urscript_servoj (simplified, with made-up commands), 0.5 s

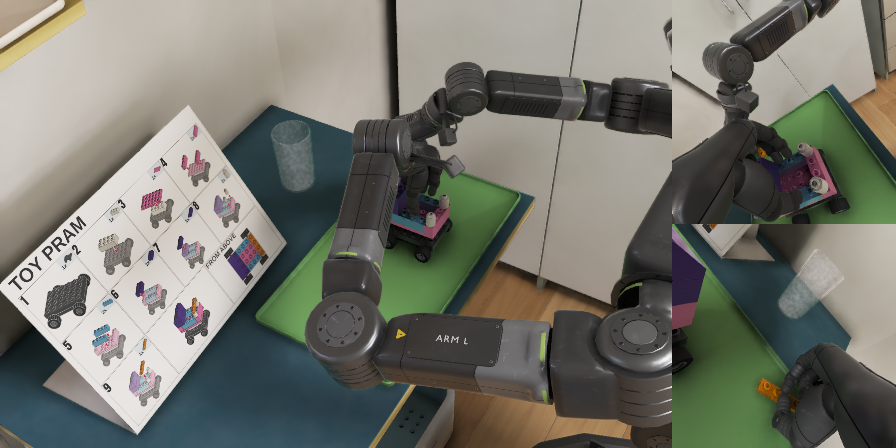R joints 53 38 -47 92 48 -65 16, 584 -188 6, 5 2 -100, 92 39 5, 0, tips 17 38 106, 19 54 107, 7 44 65, -10 42 58, -21 41 53. L joints 81 20 -73 92 87 -67 -14, 463 -55 106, 0 0 -100, -13 99 0, 39, tips 15 -20 125, 23 -74 125, 6 -74 126, -10 -40 66, -21 -39 60. Torso joints 264. Base. Camera -26 767 1034, 44 -54 -71, -82 -57 -8
right: servoj([0.9178, 0.6662, -0.8243, 1.6063, 0.8297, -1.1338, 0.2844])
right: rq_move(255)
right: set_thumb([0.017, 0.038, 0.106])
right: set_index([0.019, 0.054, 0.107])
right: set_middle([0.007, 0.044, 0.065])
right: set_ring([-0.010, 0.042, 0.058])
right: set_little([-0.021, 0.041, 0.053])
left: servoj([1.4175, 0.3562, -1.2767, 1.6123, 1.5185, -1.1646, -0.2487])
left: rq_move(152)
left: set_thumb([0.015, -0.020, 0.125])
left: set_index([0.023, -0.074, 0.125])
left: set_middle([0.006, -0.074, 0.126])
left: set_ring([-0.010, -0.040, 0.066])
left: set_little([-0.021, -0.039, 0.060])
set_torso([0.264])
set_base([0.000, 0.000, 0.0000])

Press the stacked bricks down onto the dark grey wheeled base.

right: set_thumb([0.018, 0.040, 0.105])
right: set_index([0.019, 0.051, 0.105])
right: set_middle([0.007, 0.045, 0.065])
right: set_little([-0.021, 0.041, 0.052])
left: servoj([1.4182, 0.4125, -1.2160, 1.6829, 1.5006, -1.1283, 0.0214])
left: rq_move(138)
left: set_thumb([0.015, -0.017, 0.125])
left: set_index([0.023, -0.076, 0.125])
left: set_middle([0.006, -0.076, 0.126])
set_base([0.000, 0.000, 0.0001])
